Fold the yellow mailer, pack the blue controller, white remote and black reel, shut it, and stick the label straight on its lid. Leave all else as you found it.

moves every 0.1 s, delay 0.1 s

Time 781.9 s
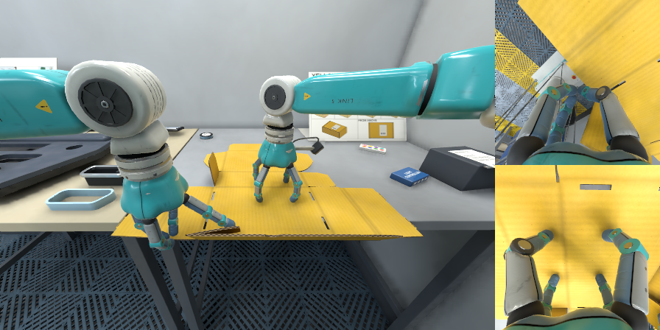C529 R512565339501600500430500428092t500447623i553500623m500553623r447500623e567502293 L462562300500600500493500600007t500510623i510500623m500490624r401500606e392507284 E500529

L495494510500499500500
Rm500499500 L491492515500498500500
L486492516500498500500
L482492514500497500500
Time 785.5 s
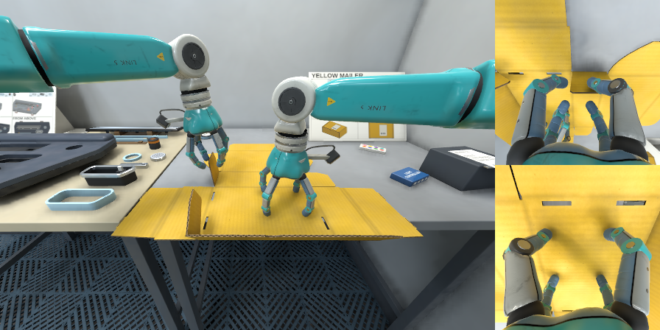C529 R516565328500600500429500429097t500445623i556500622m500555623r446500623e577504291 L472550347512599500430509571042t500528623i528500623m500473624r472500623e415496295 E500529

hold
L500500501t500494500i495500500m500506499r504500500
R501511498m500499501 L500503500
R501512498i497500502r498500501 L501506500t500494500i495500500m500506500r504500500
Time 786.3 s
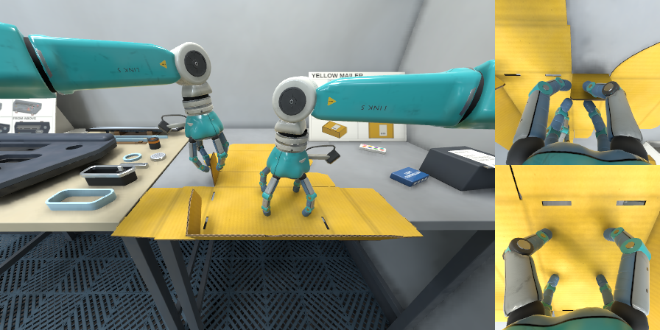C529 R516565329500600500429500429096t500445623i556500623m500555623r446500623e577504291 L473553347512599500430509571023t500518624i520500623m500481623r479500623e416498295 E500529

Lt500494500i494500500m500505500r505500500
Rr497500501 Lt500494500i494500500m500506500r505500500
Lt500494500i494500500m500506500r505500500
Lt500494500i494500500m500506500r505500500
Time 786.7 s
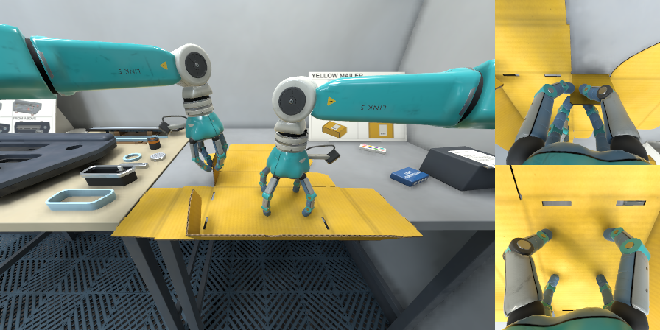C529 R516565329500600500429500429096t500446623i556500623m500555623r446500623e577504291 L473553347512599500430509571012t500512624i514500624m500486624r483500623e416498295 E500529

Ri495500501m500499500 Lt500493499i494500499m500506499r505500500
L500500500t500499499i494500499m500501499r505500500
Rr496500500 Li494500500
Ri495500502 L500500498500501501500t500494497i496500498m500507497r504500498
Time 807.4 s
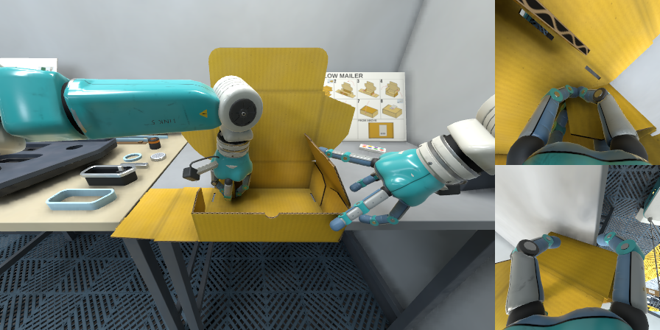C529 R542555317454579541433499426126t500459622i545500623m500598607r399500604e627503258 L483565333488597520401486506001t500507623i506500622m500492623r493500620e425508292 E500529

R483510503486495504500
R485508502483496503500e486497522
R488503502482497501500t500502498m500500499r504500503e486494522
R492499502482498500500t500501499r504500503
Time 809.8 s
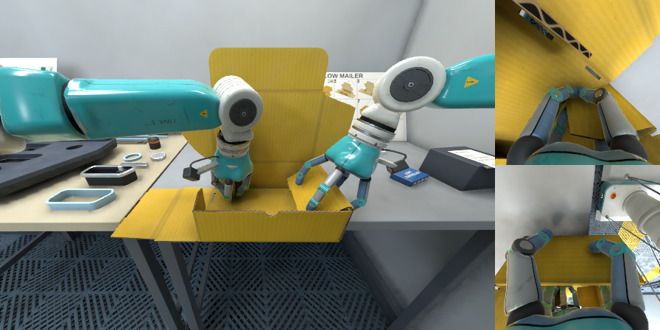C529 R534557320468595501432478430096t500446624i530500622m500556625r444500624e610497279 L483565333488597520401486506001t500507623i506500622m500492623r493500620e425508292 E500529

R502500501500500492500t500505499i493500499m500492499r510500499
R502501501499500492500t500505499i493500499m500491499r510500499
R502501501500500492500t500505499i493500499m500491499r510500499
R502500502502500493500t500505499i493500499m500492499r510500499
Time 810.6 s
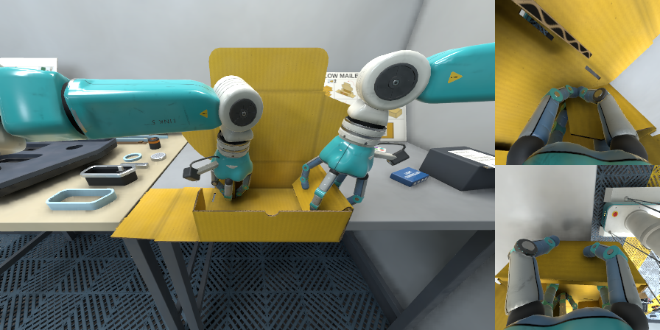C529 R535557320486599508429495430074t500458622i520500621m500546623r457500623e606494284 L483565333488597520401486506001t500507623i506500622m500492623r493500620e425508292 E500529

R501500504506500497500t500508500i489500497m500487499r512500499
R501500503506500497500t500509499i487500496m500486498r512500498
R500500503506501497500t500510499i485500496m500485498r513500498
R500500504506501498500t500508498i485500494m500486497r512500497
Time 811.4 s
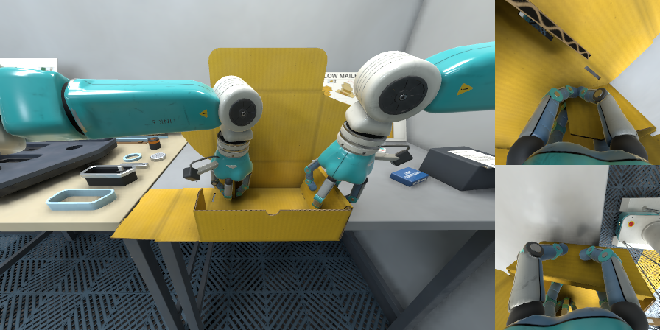C529 R536557322496597526428515432043t500473620i514500622m500530621r473500621e605494285 L483565334488597520401486506001t500507623i506500622m500492623r493500620e425508292 E500529

R499500505506500498500t500503499i481500489m500489497r510500496
R499502506507501497500t500503499i480500489m500488497r511500496e496499503
R499503507508502497500t500503499i478500487m500486496r512500496
R499504508508502496500t500503499i477500486m500485495r513500495
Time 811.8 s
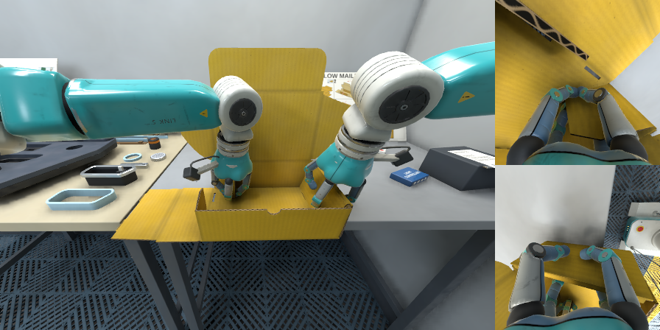C529 R536557324501594535429525435039t500477619i514500622m500529621r474500621e604493286 L483565334488597520401487506001t500507623i506500622m500492623r493500620e425508292 E500529

R499505509508502496500t500503499i476500485m500484495r514500495
R499506510509502497500t500503499i475500484m500483495r515500494
R499507510508502497500t500501499m500485495r514500494
R498507507505502498500t500499500i477500486m500488496r511500495
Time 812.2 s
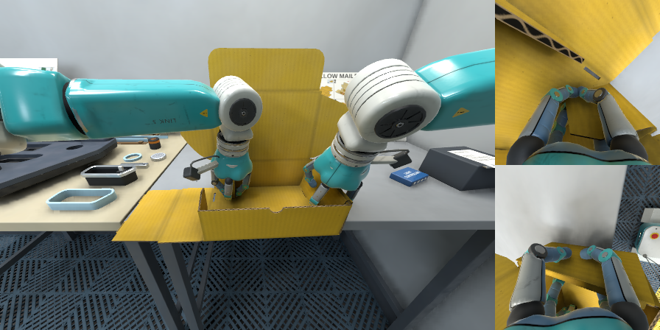C529 R536557326507589545429536439033t500480618i514500622m500527620r476500620e602495286 L483565334488597520401486505001t500507624i506500622m500492623r493500620e425508292 E500529

R498507506t500497501i479500488m500491497r508500496
Rt500496501i480500489m500492498r507500497
Rt500498501i479500489r508500497
Rt500501500i477500487m500490497r510500497
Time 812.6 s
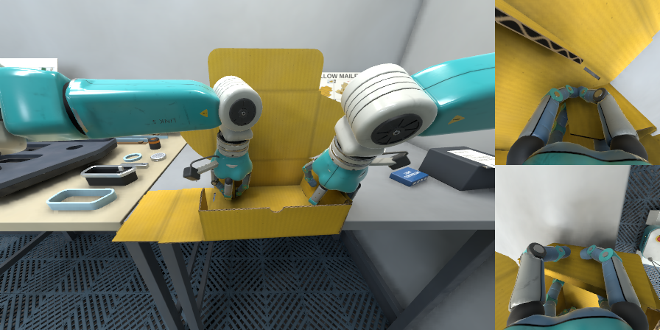C529 R536558326508588547429538440036t500477619i515500621m500526619r476500620e601495287 L483565334488597520401487505001t500507624i506500622m500492623r493500620e425508292 E500529

Rt500503499i476500486m500488497r511500496
hold
Rt500501500i477500487m500489497r510500497
Rt500501500i475500485m500487496r512500495
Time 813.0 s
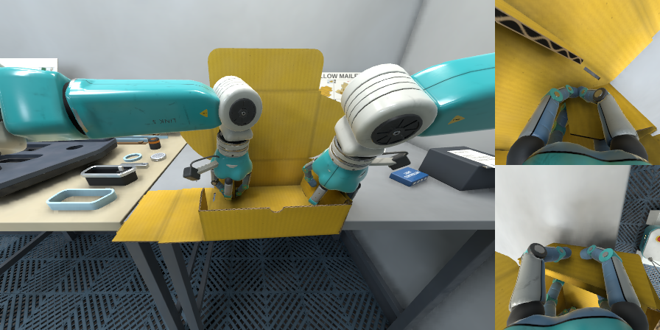C529 R536558326508588547429538440034t500479618i515500621m500526620r476500620e601495287 L483565334488597520401487505001t500507624i506500622m500492623r493500620e425508292 E500529

Rt500507497i468500478m500479491r520500491
R498507506t500507496i468500477m500478490r521500490
Rt500505497
R498506505t500502499
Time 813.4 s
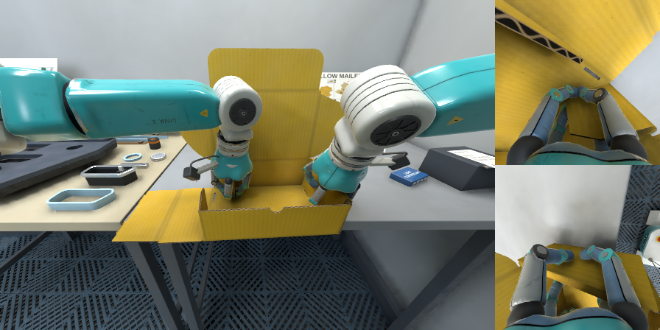C529 R536558326508588547429538441022t500485616i513500621m500520618r479500619e601495287 L483565334488597520401487505001t500507624i506500622m500492623r493500620e425508292 E500529

Rt500500501i472500480m500491496r513500493
Rt500499501
hold
R496504504
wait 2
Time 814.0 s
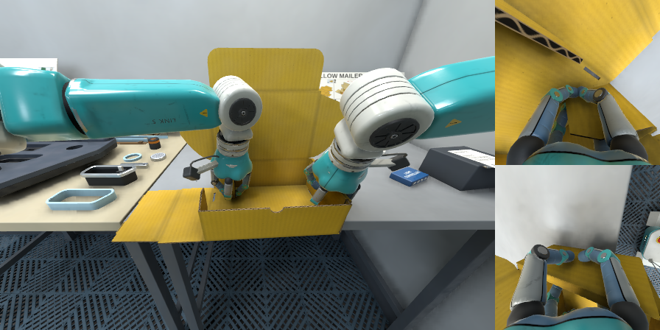C529 R537558327509588547429539441017t500485616i511500620m500515616r483500617e601496287 L483565334488597519401486505001t500507624i506500622m500492623r493500620e425508292 E500529

hold
R500500502500500500500
Rt500501500
hold
Ri473500479m500491496
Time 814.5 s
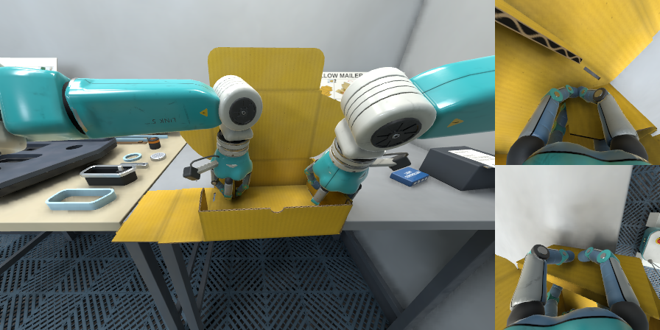C529 R537558326509588547430539440016t500486616i510500620m500515616r483500617e601495286 L483565334488597519401487505001t500507624i506500622m500492623r493500620e425508292 E500529

R500500501500500500500
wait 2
Li470500472
hold
Rt500497501i479500485m500495498r509500496 L502513497
Rt500492505i497500497m500503503r499500502 L502514497
Rt500487506i514500502m500511506r491500505
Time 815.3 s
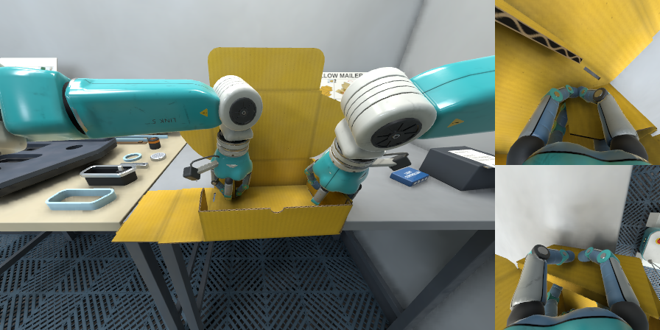C529 R537558326509588547430539440018t500484617i510500620m500515617r483500618e601495286 L483565334488597519401487505001t500507624i506500622m500492623r493500620e425508292 E500529

Rt500489505i518500503m500513506r489500505
R498505503500500501500i520500503m500512504r488500504
R496510503500501502500i510500502m500505502r494500502
R496511503i503500501r498500501
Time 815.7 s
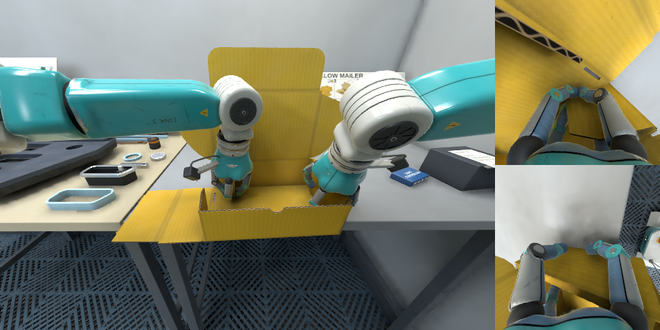C529 R536560327508588547430539440042t500472623i528500623m500528623r472500623e601496286 L483565334488597519401487505001t500507624i506500622m500492623r493500620e425508292 E500529

R498509502r501500500
R500509501i499500500
R500511500
R501511501
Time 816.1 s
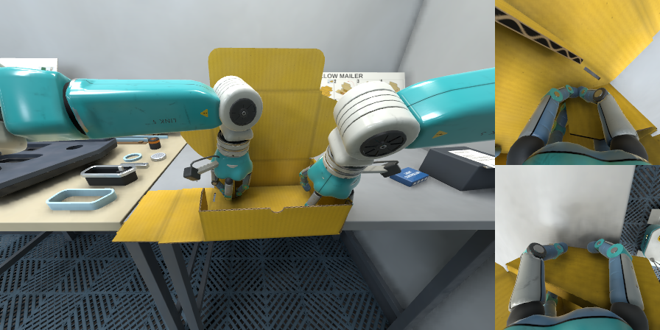C529 R535562327508588546429537440043t500472623i529500623m500529624r471500623e600498286 L483565334488597519401487505001t500507624i506500622m500492623r493500620e425508292 E500529

hold
R502510501
hold
Ri499500500
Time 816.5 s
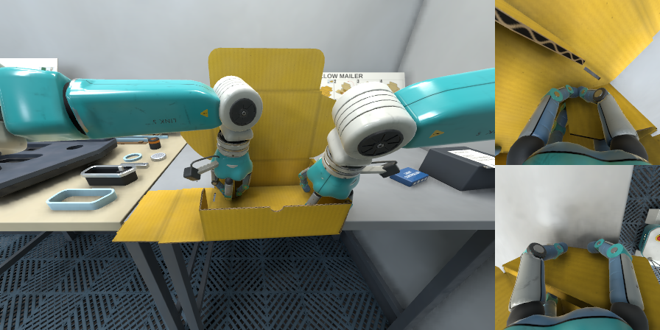C529 R535562327508589545429536440043t500472623i529500623m500528624r472500623e599498287 L483565334488597520401487505001t500507624i506500622m500492623r493500620e425508292 E500529

hold
Rt500497501i502500500m500503500r498500500
R501508502t500489500i512500499m500512499r489500499 L502513497
R501507502t500484500i520500499m500521499r484500500
R501505501i521500499m500522499
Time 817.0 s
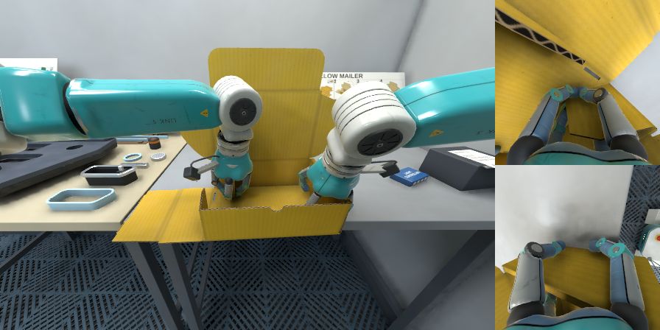C529 R535562327508589545429536440058t500462623i537500623m500534622r463500623e599498287 L483565334488597519401487505001t500507624i506500622m500492623r493500620e425508292 E500529

R501504501i517500498m500521499 L502512497
R501504501m500520500
R501502500501500500500i505500499m500519500
R501491495492500501500i501500500m500518500
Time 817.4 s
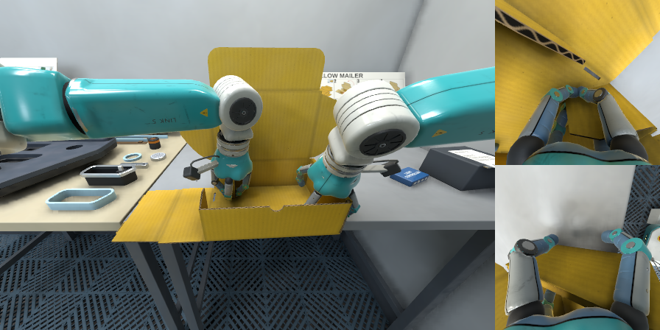C529 R535562327507588546429537441073t500455623i553500621m500541621r456500623e599498286 L483565334488597519401487505001t500507624i506500622m500492623r493500620e425508292 E500529

R502477489480499503500i498500501m500517500
R502463487474499503500i494500502m500504501
R501457487473499504500i492500502m500491502e500471507
R497464491478499503500m500488502
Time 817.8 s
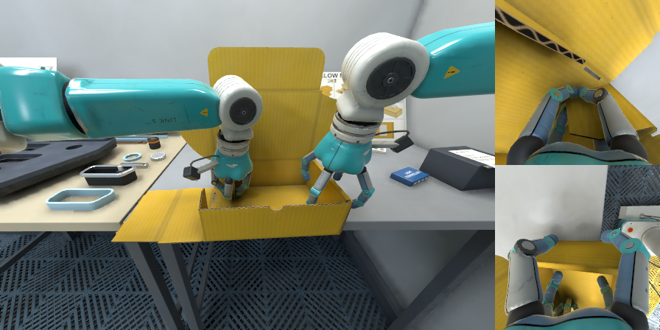C529 R536551322503598519428516432088t500455623i550500623m500556622r456500623e601491287 L483565334488597519401487505001t500507624i506500622m500492623r493500620e425508292 E500529

R494477495486499502500i496500500m500490501
R483489498493499501500m500495500
R473494501497500501500
R470498502499499500500
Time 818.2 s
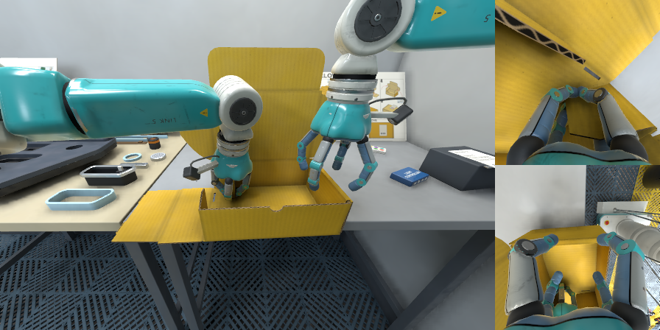C529 R528542319500600501429500430077t500455623i545500623m500545623r456500623e595486291 L483565334488597519401487505001t500507624i506500622m500492623r493500620e425508292 E500529

R474503503499496500500
R482510505500493500500
R491517506500490500500
R497527509500486500500
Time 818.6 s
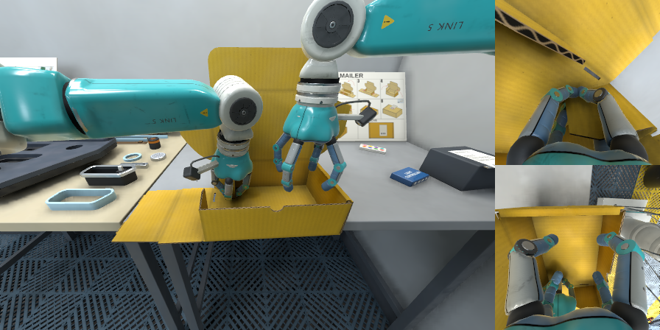C529 R520545321500600500434500425077t500455623i545500623m500545623r456500623e588487294 L483565333488597519401487505001t500507624i506500622m500492623r493500620e425508292 E500529

R499536511500483501500
R500540511500485501500
R500538509501490500500
R500529506501494500500
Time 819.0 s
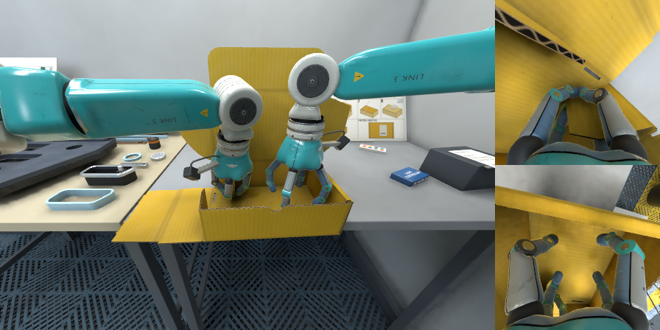C529 R520560325500600499452499412077t500455623i545500623m500545623r456500623e584494293 L483565333488597519401487505001t500507624i506500622m500492623r493500620e425508292 E500529

R501518503
R501509502
Ri499500501
Rm500499500
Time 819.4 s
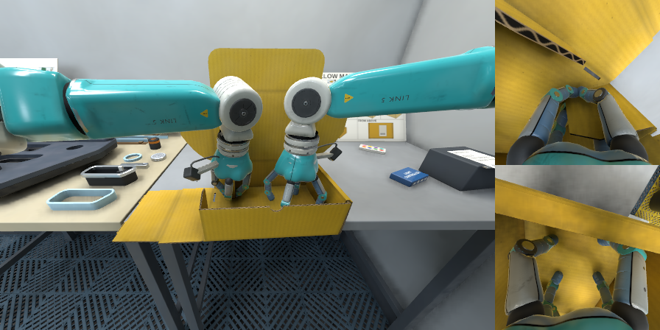C529 R520565326500600500455500411077t500455623i546500622m500545623r456500623e582497293 L483565334488597519401487505001t500507624i506500622m500492623r493500620e425508292 E500529

Rr498500500
R502509501i498500501 Lt500476484i473500478m500529476r525500481
R502510501 L502511497t500489494i487500492m500514492r511500493
R502512501i498500502m500499501 L502510497t500501500i501500500m500499500r499500500
Ri497500502r497500501 L502509497t500502500i501500500m500498500r498500500
Rm500498501 L502508497t500503499i502500499m500497500r497500500
Ri497500502 L502506498t500503499i503500499m500496500r497500500
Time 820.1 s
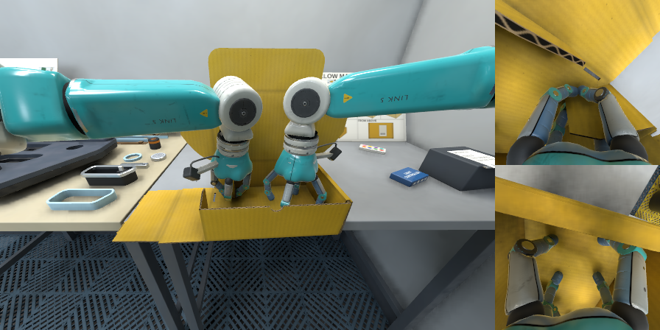C529 R520565326500600500455500411077t500455623i546500622m500545623r456500623e582497293 L483565334488597519401487506004t500509624i508500622m500492623r491500621e425508292 E500529

L502503498t500511500i512500501m500488501r487500502
Rm500498501 L502483498t500519499i523500501m500476501r475500502
Ri496500502r496500501 L502460499t500523499i530500501m500469501r468500501
L496454500500502500500t500513500i518500501m500482501r474500500
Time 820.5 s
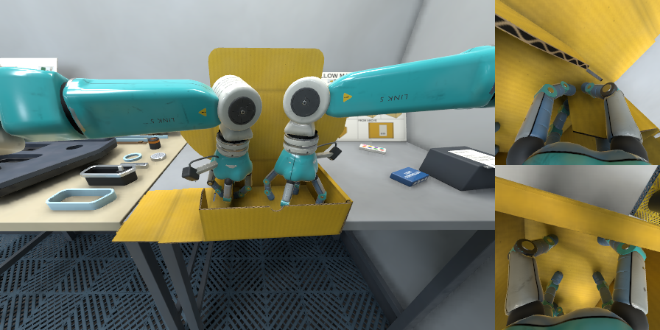C529 R520565326500600499455500411077t500455623i546500623m500545623r456500623e582497293 L484563332489598518401487507024t500520623i517500622m500483622r481500622e425507292 E500529

Rt500500501 L490464498500504500500t500504500i506500500m500495500r481500499
Ri496500502 L481477492499508500500i500500501m500501501r491500500
Rr495500501 L472486486499512500500i498500500m500503500r503500501
L461493479500516501500t500498500i497500499m500504499r505500501
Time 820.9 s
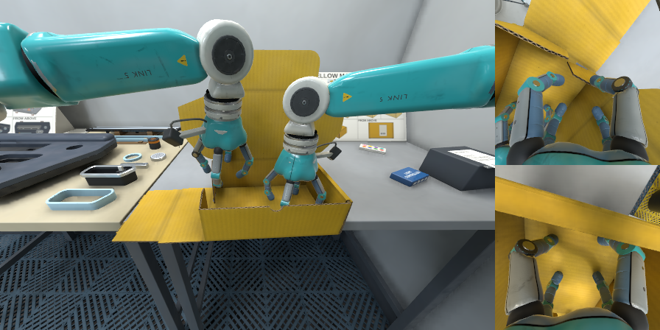C529 R519565326500600500455500411077t500455624i546500623m500545623r456500623e582497293 L478547329491598519402488516053t500532623i534500623m500466623r455500622e413501294 E500529

Ri495500502r495500501 L453495474500519501500t500490497i485500495m500515495r518500498
Rm500497501 L449495473500521501500t500500501i499500500m500501500r504500500
L448495473500521500500m500497501r504500500
Rt500500499m500497500r494500501 L450495472499521500500r501500501
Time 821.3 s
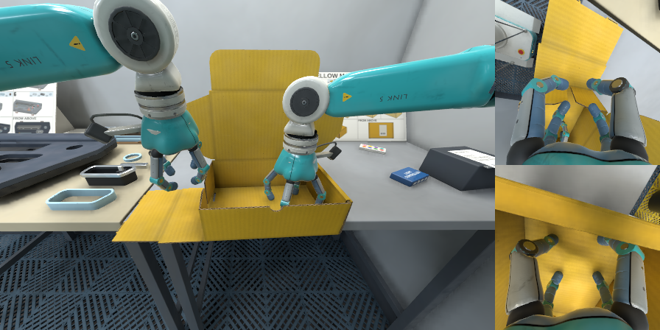C529 R520565326501600500455500411077t500455624i546500623m500545623r456500623e582497293 L458544318496598521411487543042t500528622i527500621m500474622r466500622e388499286 E500529

L451495473499521501500t500502500i503500501
L467497482500514501500
Ri494500501 L487499494
R502513501 L499500501499501500500
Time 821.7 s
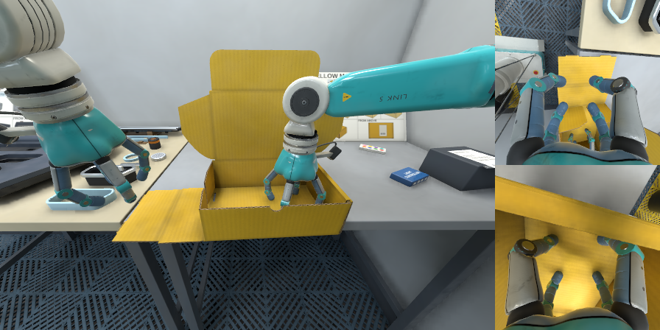C529 R520565326501600500455500411076t500455623i546500623m500545623r456500623e582497294 L441543308501598522424486563049t500532623i531500623m500469623r468500623e372495275 E500529

Rr493500501
L500500502
hold
hold
hold
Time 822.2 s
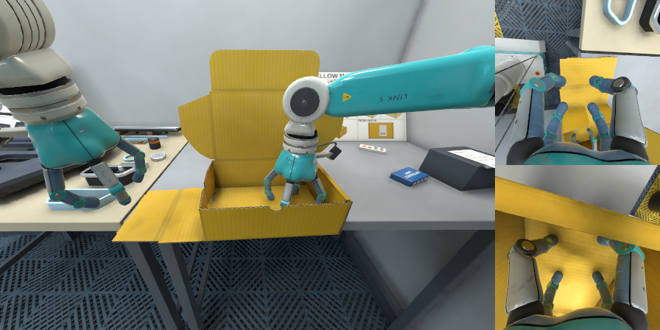C529 R519565326500600500455500411076t500455623i546500623m500545623r456500623e582497293 L441543308501598521424487564050t500532623i531500623m500469623r468500623e372495275 E500529

Ri493500501 L500500503
Rr492500501
Rm500498500
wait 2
Lt500513500i512500501m500487501r487500501
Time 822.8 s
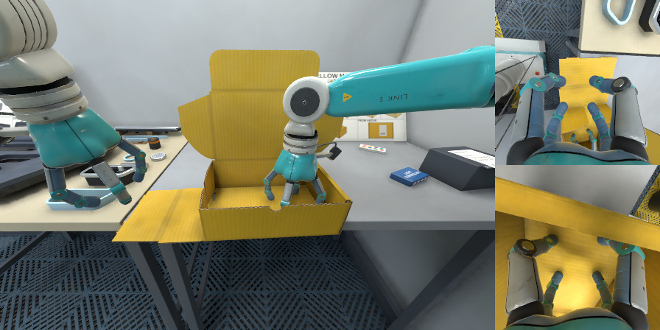C529 R519565326500600500455500411076t500455623i546500623m500545623r456500623e582497293 L441543308501598521424487564050t500532623i531500623m500469623r468500623e372495276 E500529

Ri492500501r491500501 Lm500485501r485500501
Li511500500m500485501r485500501
Lm500485500r485500500
Lm500485499r485500499
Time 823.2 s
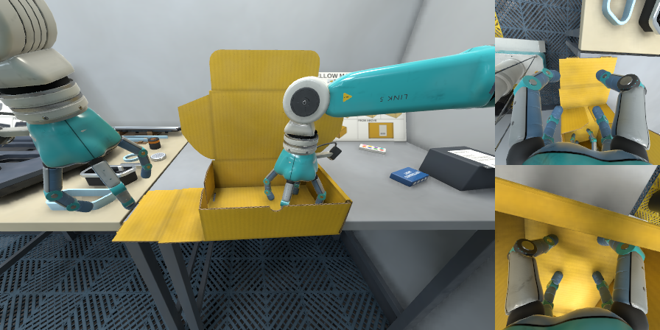C529 R519565326500600500455500411076t500455623i546500623m500545623r456500623e582497293 L441543308501598521424487564077t500544623i543500624m500454624r453500624e372495276 E500529

Lm500485498r485500498
Lm500485497r485500497
Rm500499499r490500500 Lm500485496r485500496
Lm500485495r485500495
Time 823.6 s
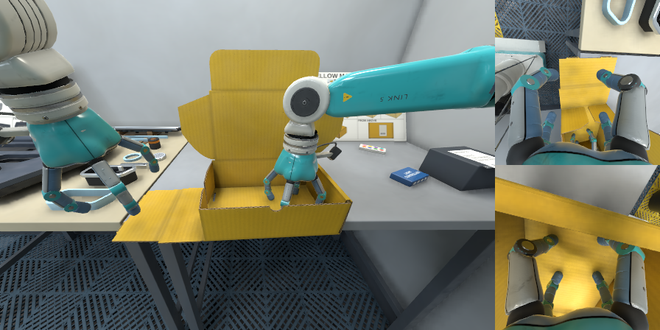C529 R519565326500600500455500411076t500455623i546500623m500544623r456500623e582497293 L441543308501598521424487564095t500545623i544500623m500436622r435500622e372495276 E500529

Ri491500501 Lm500485494r485500494
Rm500501500 Lm500487494r486500494
Ri492500501m500501501r491500501 Lm500490496r489500495
L499503499m500493497r492500496
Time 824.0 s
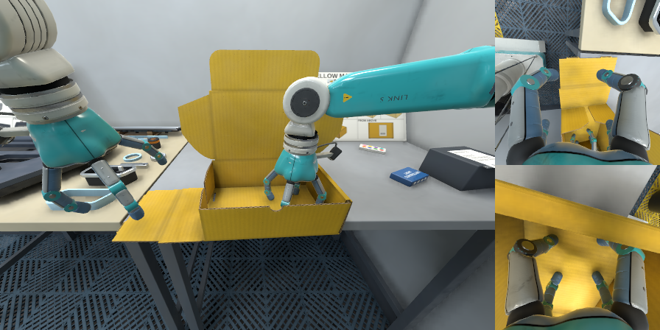C529 R520565326501600500455500411075t500455623i545500623m500544622r455500622e582497293 L441543308501598521424487564112t500545623i544500623m500419616r418500616e372495276 E500529

R501512501 L495518483502498500500m500494498r493500496
R501511501m500501500 L490534465505496500500t500499500m500494497r494500496
L487541456506496500500t500498500m500495497r495500497
L487541456506496500500m500495497r496500498
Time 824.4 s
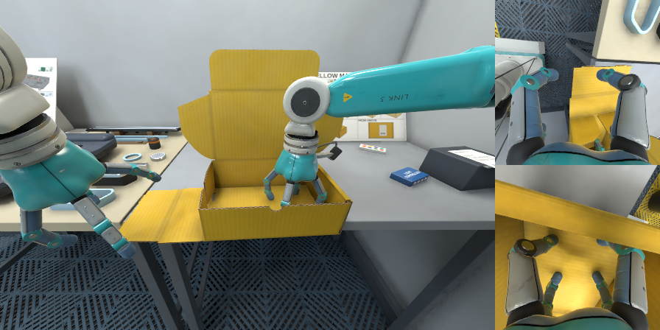C529 R520565326501600500455500411075t500455623i545500623m500544623r455500623e582497293 L437555295500596527422483560120t500544623i544500623m500411612r409500611e367503266 E500529

Rm500502501r491500502 L487542458506495500500t500498499m500495497r496500497e487524464
L488543461505495499500t500498499r496500497e489523463
Rr492500502 L489545473503497499500m500496497r496500497e493520468
L491544488502499500500m500496497e497517477
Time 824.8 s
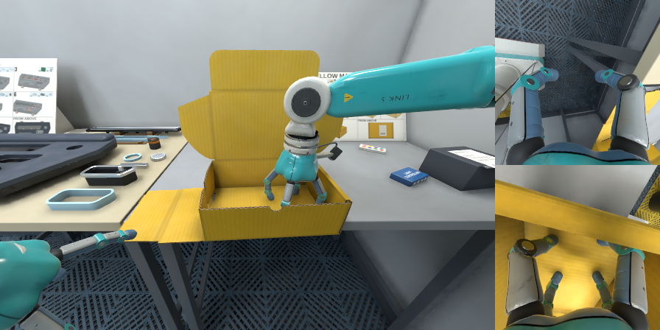C529 R520565326500600500455500411075t500455623i545500623m500544623r455500623e582497293 L433571280499594533418480554122t500542622i544500623m500407610r405500609e363510255 E500529

L494530500m500496497r497500498
Rm500502500 L497515508m500496497
L498505519
Rm500503500r492500500 L499501527
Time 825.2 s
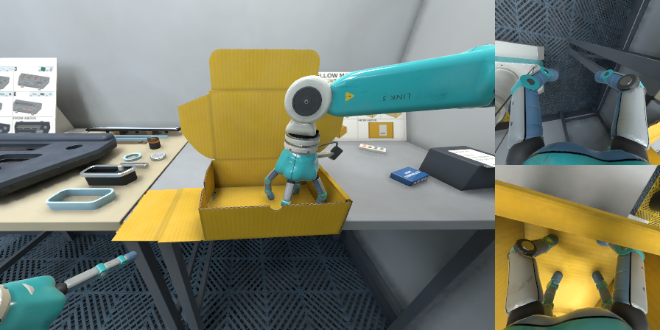C529 R520565326500600500455500411076t500455623i545500623m500544623r455500624e582497293 L430582282498594535418479553126t500541622i544500623m500402606r401500606e363514250 E500529

L499499525
L499497518t500499500
Ri493500501 L500493511
Ri493500501 L500488506
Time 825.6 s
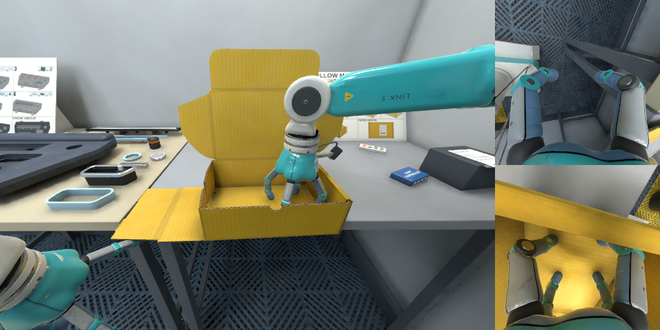C529 R520565326500600500455500411076t500455623i545500623m500545623r455500623e582497293 L430582289498594535418479553126t500541622i544500623m500401606r402500607e363513252 E500529

Ri493500502 L502477503e498488508
L503466503e498483511
L506462502e500485513
Rm500501500 L510464502r500500499
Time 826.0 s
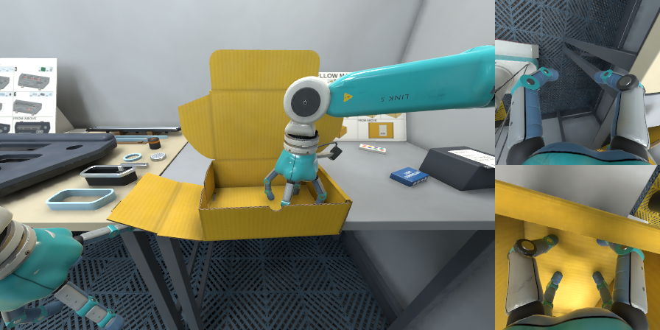C529 R520565326500600500455500411077t500455623i545500623m500546623r455500623e582497293 L431571290498594535418479553126t500541622i544500623m500401606r402500607e363509256 E500529

L515468506
L519471511r501500500
L520474515499501499500r501500500
L519476517498502498500r498500499
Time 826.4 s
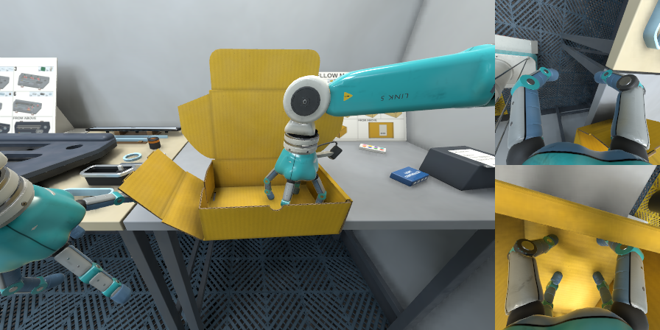C529 R520565326501600500455500411077t500455623i545500623m500546623r455500623e582497293 L438557293498594535418479553126t500540622i544500623m500401606r405500609e366506263 E500529

Rm500500501 L518482520497504496500r496500497
Rm500499500 L517487523496507494500r495500496
L516489525496508493500r494500494e504489510
Ri494500501 L516490524496508492500r495500495
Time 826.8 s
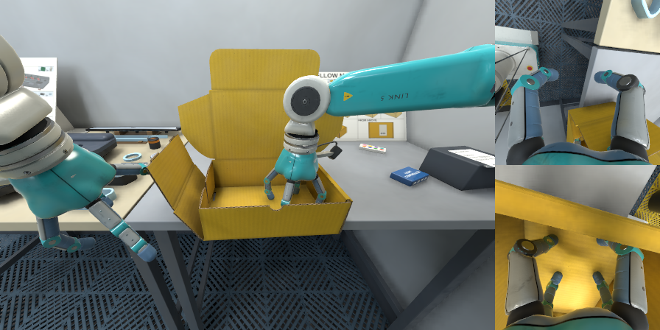C529 R520565326501600500455500411077t500455623i545500623m500546623r455500623e582497293 L445550301507595530421487560126t500540622i544500623m500401606r403500608e371503270 E500529

Rr493500501 L519492522496507491500
L521495520495505491500r499500499
L523497520495503491500
L524499518496503490500r499500500
